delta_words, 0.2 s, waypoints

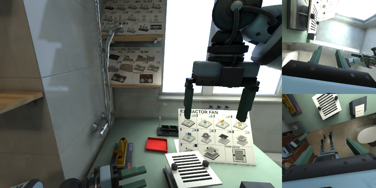R 172 137 275, 0 100 0, 99 0 -11, 110. L 3 367 304, 96 0 29, 0 -100 0, 45. Base. Head 6 17. Camera 597, 0 30 95, 100 0 0

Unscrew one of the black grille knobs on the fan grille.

R left 1 tipaway 0 L right 0 tipaway 0 B539487567
